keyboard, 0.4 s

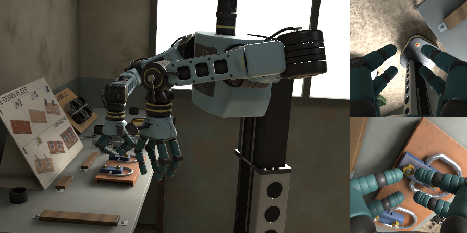R -182 512 1456, 0 100 0, 90 0 44, 12, tips 19 -14 109, 19 15 109, -19 14 109, -19 -14 109. L -26 375 987, 1 100 -1, -70 1 72, 33, tips 19 25 131, 19 -25 131, -19 -25 131, -19 25 131. Base. Camera 546, 1 24 97, 100 -4 0

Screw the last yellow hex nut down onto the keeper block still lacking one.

R> a10 s2 e32 x12 thumb 0 4 0 index 0 -6 0 middle 0 -6 0 ring 0 6 0
